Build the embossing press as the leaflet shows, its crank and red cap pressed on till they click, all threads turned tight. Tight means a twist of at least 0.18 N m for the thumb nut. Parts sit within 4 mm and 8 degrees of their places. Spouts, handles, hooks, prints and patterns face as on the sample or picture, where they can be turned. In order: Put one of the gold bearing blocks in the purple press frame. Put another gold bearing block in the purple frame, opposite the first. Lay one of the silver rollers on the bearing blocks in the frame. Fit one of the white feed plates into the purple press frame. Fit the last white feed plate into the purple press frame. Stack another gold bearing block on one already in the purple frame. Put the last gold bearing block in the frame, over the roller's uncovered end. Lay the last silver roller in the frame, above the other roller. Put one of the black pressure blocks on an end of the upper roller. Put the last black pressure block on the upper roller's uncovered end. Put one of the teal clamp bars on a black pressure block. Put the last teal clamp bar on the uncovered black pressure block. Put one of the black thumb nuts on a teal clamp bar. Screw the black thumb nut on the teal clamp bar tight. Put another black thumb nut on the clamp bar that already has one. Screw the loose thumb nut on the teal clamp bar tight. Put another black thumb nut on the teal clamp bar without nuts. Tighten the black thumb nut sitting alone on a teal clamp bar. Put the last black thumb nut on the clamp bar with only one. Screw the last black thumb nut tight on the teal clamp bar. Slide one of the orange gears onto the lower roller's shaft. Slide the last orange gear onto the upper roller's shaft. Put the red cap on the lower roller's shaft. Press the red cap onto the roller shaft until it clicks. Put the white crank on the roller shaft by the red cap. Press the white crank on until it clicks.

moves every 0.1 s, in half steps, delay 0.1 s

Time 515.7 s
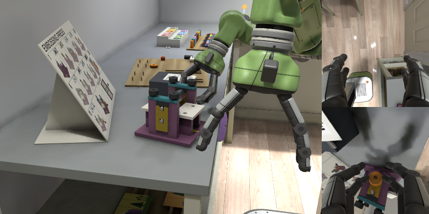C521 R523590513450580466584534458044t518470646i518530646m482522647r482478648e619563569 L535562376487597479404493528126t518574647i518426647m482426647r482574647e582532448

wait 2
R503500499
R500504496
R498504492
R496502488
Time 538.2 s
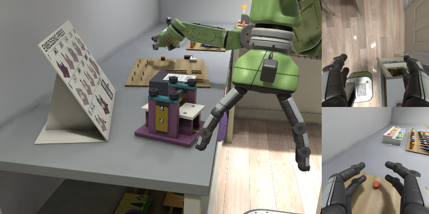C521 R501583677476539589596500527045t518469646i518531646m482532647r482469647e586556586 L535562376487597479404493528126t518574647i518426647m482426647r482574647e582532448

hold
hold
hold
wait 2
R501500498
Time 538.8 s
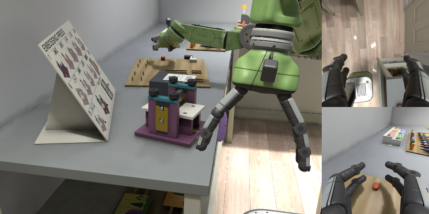C521 R501583676475539589596500527045t518469646i518531646m482532647r482469647e586556586 L535562376487597479404493528126t518574647i518426647m482426647r482574647e582532448

hold
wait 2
Rt500504501i500495500m500495500r500505500
hold
Rt500504500i500495500m500495500r500505500
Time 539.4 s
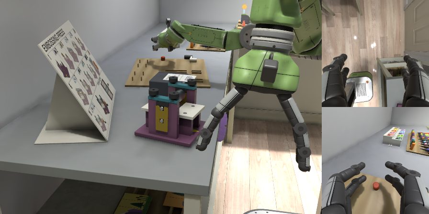C521 R501584676475539589596500527041t518471647i518529646m482530647r482471647e586556586 L535562376487597479404493528126t518574647i518426647m482426647r482574647e582532448

Rt500504499i500496499m500495499r500505499
Rt500513496i500483495m500482495r500518495
Rt500503499i500497499m500496499r500504499
R502502501t500509497i500487496m500487496r500513496
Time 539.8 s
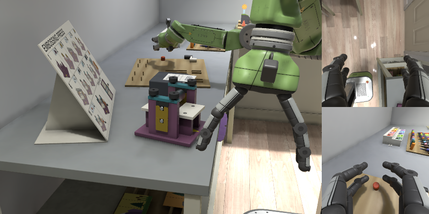C521 R501584676475539589596500527019t518481644i518517644m482517644r482484644e586556586 L535562376487597479404493528126t518574647i518426647m482426647r482574647e582532448

R503506499t500494502i500507502m500507502r500492502
R504514500i500507502m500507502r500492502
R504528500i500509503
R504536500
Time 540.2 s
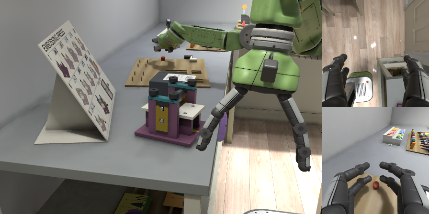C521 R501586676475539589596500527029t518477646i518521645m482521646r482479646e586557586 L535562376487597479404493528126t518574647i518426647m482426647r482574647e582532448

R503538499
R500530500
R502520501
R503512499
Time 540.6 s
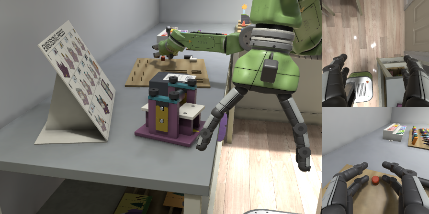C521 R501594676476539589596500527032t518476646i518524646m482524646r482476646e585558586 L535562376487597479404493528126t518574647i518426647m482426647r482574647e582532448

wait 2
R502498501
hold
Rm500491500r500509500
hold
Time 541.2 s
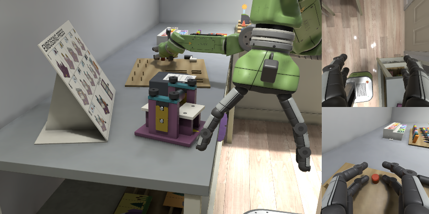C521 R502595676475539589596500527032t518476646i518524646m482523646r482477646e585558586 L535562376487597479404493528126t518574647i518426647m482426647r482574647e582532448

hold
Rr500504500
Rm500496500r500504500
Rm500494500r500506500
